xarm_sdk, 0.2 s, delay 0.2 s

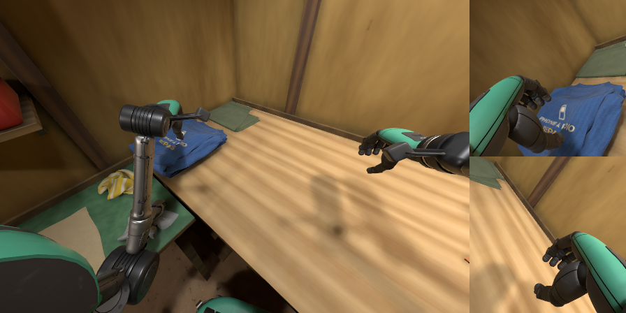R 533 -212 983, 29 5 -96, 94 16 29, 38, tips 15 20 124, 21 73 125, 4 73 125, -13 74 122, -28 76 110. L 511 332 1022, 41 22 -88, -79 -40 -47, 55, tips 15 -12 125, 21 -82 125, 4 -82 125, -12 -82 122, -28 -84 110. Base. Head 17 34. Camera 148 26 1283, 70 24 -67, 29 -96 -4
right.set_servo_cartesian([532.6, -211.7, 983.0, 162.9, 0.1, 99.7])
right.set_gripper_position(335)
right.move_thumb(14.8, 20.1, 124.4)
right.move_index(21.3, 73.1, 125.3)
right.move_middle(4.5, 72.9, 124.9)
right.move_ring(-12.7, 74.0, 121.6)
right.move_little(-27.6, 76.2, 109.6)
left.set_servo_cartesian([510.7, 331.7, 1022.2, -152.0, 0.4, -62.6])
left.set_gripper_position(484)
left.move_thumb(15.0, -12.1, 124.5)
left.move_index(20.8, -81.5, 125.1)
left.move_middle(4.1, -81.9, 125.1)
left.move_ring(-12.4, -82.2, 121.6)
left.move_little(-27.9, -84.4, 109.5)
base.move(0.0, 0.0, 0.0)
head.move(17.2, 34.4)

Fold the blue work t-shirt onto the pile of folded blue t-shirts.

right.set_servo_cartesian([532.9, -211.5, 982.9, 162.9, 0.1, 99.7])
right.move_thumb(15.0, 19.7, 124.3)
right.move_index(21.3, 73.0, 125.3)
right.move_ring(-12.7, 74.3, 121.6)
right.move_little(-27.6, 76.3, 109.6)
left.set_servo_cartesian([532.4, 378.6, 1025.1, -158.2, 0.0, -61.1])
left.move_thumb(15.1, -11.9, 124.5)
left.move_index(20.8, -81.7, 125.1)
left.move_middle(4.1, -81.5, 125.0)
left.move_ring(-12.4, -82.4, 121.7)
left.move_little(-27.8, -84.4, 109.5)
base.move(0.1, 0.0, 0.0)
